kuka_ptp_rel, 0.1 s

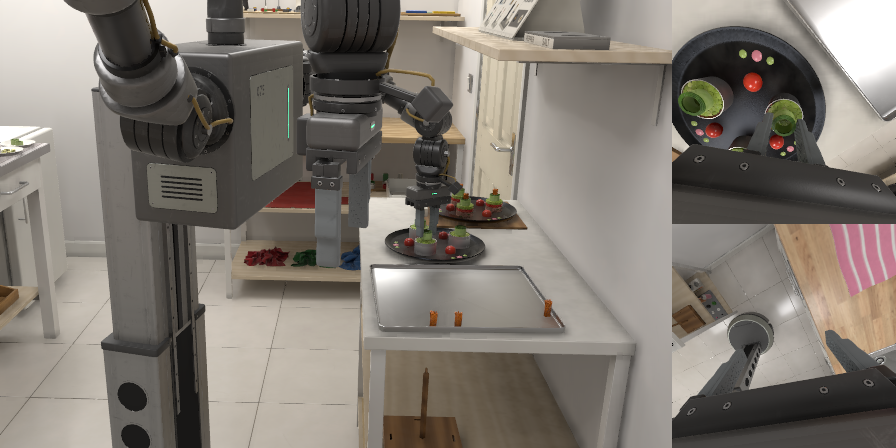R joints -9 131 13 111 -75 38 124, 386 -507 1302, 0 0 -100, 0 -100 0, 110. L joints 87 85 -115 99 -63 -4 58, 334 606 947, 0 0 -100, -70 -71 0, 31. Torso joints 872. Base. Camera 541 -1146 1521, -24 92 -30, 97 25 2

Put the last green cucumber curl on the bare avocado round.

L: PTP_REL {A1 -0.24, A2 -0.10, A3 -0.06, A4 -0.07, A5 0.30, A6 -0.02, A7 0.02}
L: GRIP(39.2)
